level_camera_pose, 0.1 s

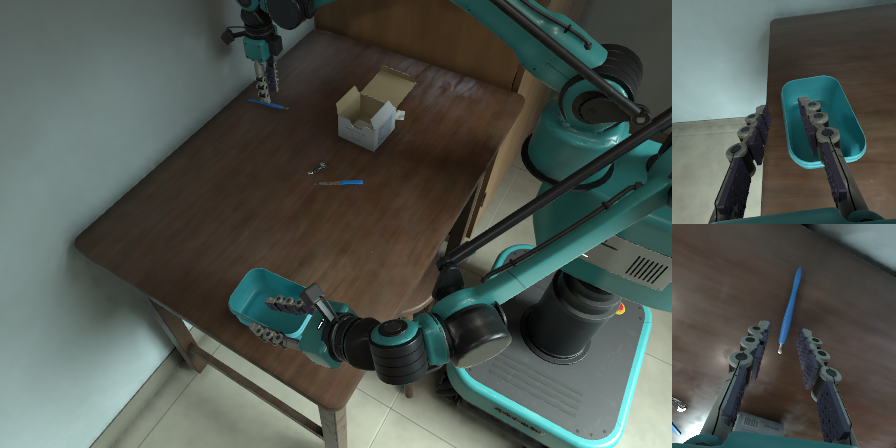R -190 781 1023, 0 100 0, 35 0 94, 34. L -127 727 363, -75 50 44, 46 -9 88, 36. Camera 837, -2 80 60, 100 3 0
R452695506500600500535500594034 L468682341425550544546491588036

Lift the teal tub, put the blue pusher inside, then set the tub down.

R452696506 L468683341
